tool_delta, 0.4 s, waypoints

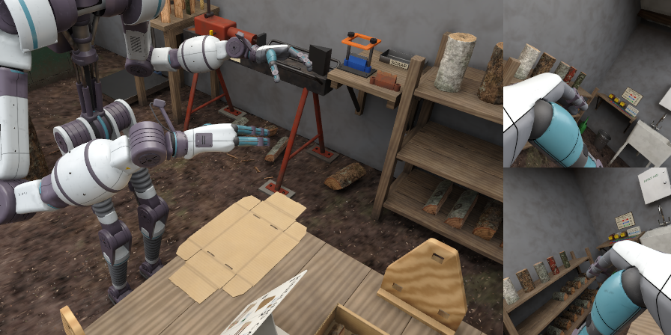R -16 634 937, 52 49 70, 85 -32 -41, 110, tips 22 -6 154, 30 123 156, 6 125 155. L 156 696 1454, 42 32 -85, -90 26 -35, 109, tips 22 5 154, 30 -122 155, 6 -126 155. Base. Camera 1772, 1 62 79, 100 -1 0

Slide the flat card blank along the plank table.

R423464493491469493489t500506500i500494499m500493499 L523558583489489531492t500498499i500504500m500510500 B500500500
